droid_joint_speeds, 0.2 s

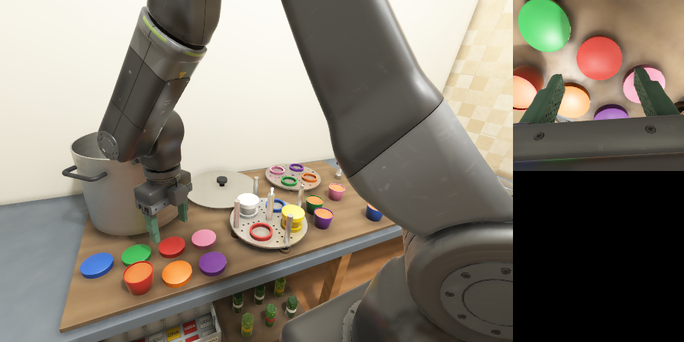R joints -37 48 95 0 38 3, 471 227 83, 0 -1 -100, 57 -82 1, 72. Torso joints 515. Base. Camera 9 272 451, 78 -43 -45, -46 -89 7

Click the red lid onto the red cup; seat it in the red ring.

[-0.01, 0.07, -0.05, 0.00, -0.02, -0.03, 0.34, 0.000, 0.000, 0.000, 0.00]
